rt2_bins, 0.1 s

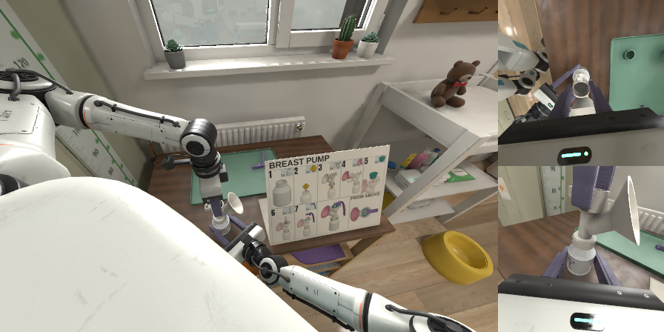R 304 316 32, 13 93 -35, 99 -14 0, 59. L 302 308 152, 0 0 -100, 61 79 0, 42. Base. Head 38 46. Camera 133 50 630, 55 43 -72, 62 -79 0

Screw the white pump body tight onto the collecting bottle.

0 128 128 128 128 128 128 158 128 128 128 128 128 128 140 128 128 128 128 128
